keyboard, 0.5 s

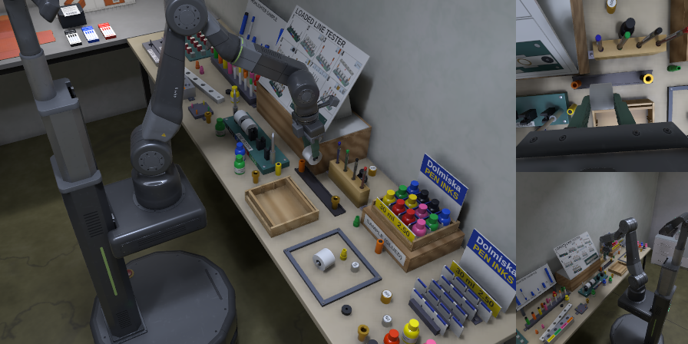R 155 934 1189, 17 98 8, 45 0 -89, 37. Base. Camera 1088, 0 65 76, 100 1 0

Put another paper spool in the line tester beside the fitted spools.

> a83 r49 w94 i1 l2 x3
